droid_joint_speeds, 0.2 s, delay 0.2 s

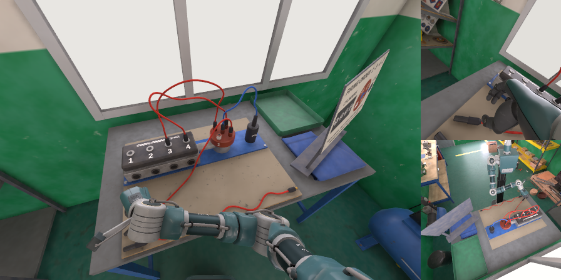R joints 32 3 -78 114 3 -79 58, 328 256 119, 1 26 -97, 83 54 15, 31, tips 15 24 124, 24 70 125, 6 70 125, -10 41 66, -22 39 59. Torso joints 780. Base. Camera 132 -1 680, 67 0 -74, -1 -100 0

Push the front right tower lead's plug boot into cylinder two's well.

[0.09, -0.07, -0.10, -0.35, 0.29, 0.15, -0.37, 0.67, 0.000, 0.000, 0.000, 0.000, 0.000, 0.000, 0.000, 0.000, 0.000, 0.000, 0.000, 0.000, 0.000, 0.000, 0.000, 0.000, 0.000, 0.000, 0.00]
